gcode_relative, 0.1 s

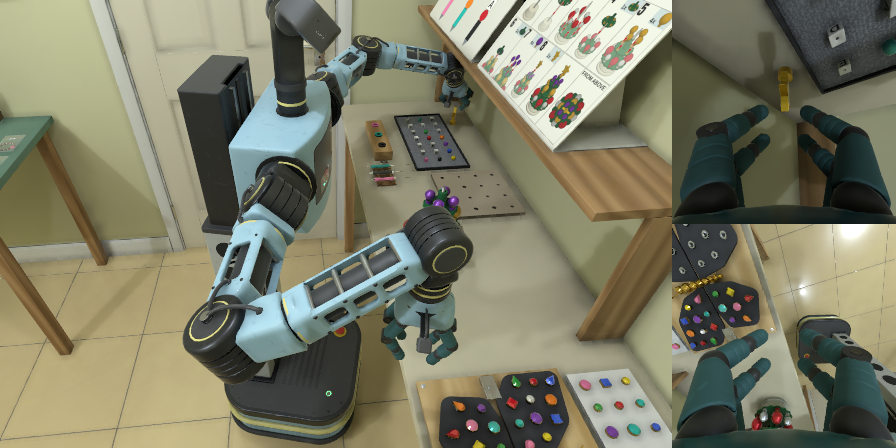R 338 -420 1005, 0 0 -100, -100 2 0, 32, tips 19 -24 131, 19 24 131, -19 23 131, -19 -24 131. L 474 734 876, 20 56 -80, -94 33 -1, 32, tips 18 24 131, 19 -24 131, -19 -24 131, -19 24 131. Base. Camera 278 -834 1601, -12 75 -65, 99 16 0

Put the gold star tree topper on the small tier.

T1 G91 G1 X0.0 Y0.0 Z0.0 A0.0 B0.0 C0.0 S31.5
T2 G91 G1 X0.8 Y3.1 Z0.4 A0.3 B0.0 C0.8 S32.3
